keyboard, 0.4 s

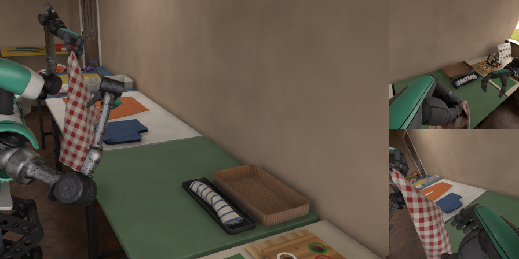R -344 392 1366, -70 60 39, 47 -3 88, 53, tips 15 12 125, 21 81 126, 4 81 125, -12 81 122, -28 82 110. L -478 260 1580, 13 73 -67, -98 1 -17, 0, tips 16 -43 125, 25 -51 126, 5 -46 125, -13 -47 122, -28 -49 109. Base. Camera 768, 1 33 94, 100 -3 0

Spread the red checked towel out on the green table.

R> d46 f67 w15 i6 e4 j10 L> d15 r33 w11 k2 q13
